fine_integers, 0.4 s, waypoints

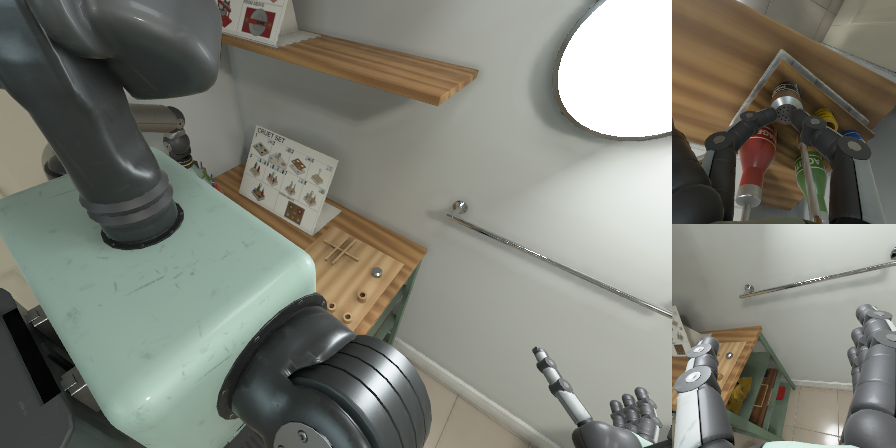R 406 -466 352, 91 35 -21, 30 -92 -25, 126, tips 0 -75 145, 23 74 147, 0 74 147, -23 74 147. L 375 691 113, 1 2 -100, -38 93 1, 11, tips 0 15 144, 23 -103 129, 0 -14 147, -23 -101 130. Base. Camera -4 -272 851, 58 45 -68, 64 -76 4
40578,-46565,35205,-21730,-1133,-16790,12610,0,-7531,14509,2303,7366,14673,0,7366,14673,-2303,7366,14673,37495,69106,11277,-5983,30713,274,1127,0,1504,14417,2303,-10262,12893,0,-1393,14681,-2303,-10141,13033,0,0,0

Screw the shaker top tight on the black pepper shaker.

40683,-46396,35312,-21770,-1151,-16772,12610,0,-7528,14510,2303,7360,14675,0,7360,14675,-2303,7360,14675,37383,68884,9941,1359,31343,54,0,0,1341,14578,2303,-10291,12851,0,-1053,14640,-2303,-10276,12940,6,3,-4
